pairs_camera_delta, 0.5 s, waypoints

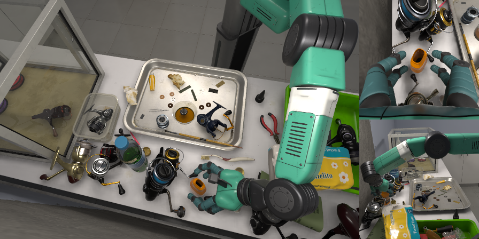R 57 189 578, -60 17 78, 29 -87 41, 52, tips 18 -34 147, 18 34 147, -18 34 146, -18 -34 147. Camera 681, -3 -44 -90

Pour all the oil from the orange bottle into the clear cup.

position x=+0 y=+0 z=+0 rotation rx=+0.0 ry=-0.1 rz=+0.0 grip=-11 thumb thumb_x=+0 thumb_y=+5 thumb_z=+0 index index_x=+0 index_y=-5 index_z=+0 middle middle_x=+0 middle_y=-5 middle_z=+0 ring ring_x=+0 ring_y=+5 ring_z=+0
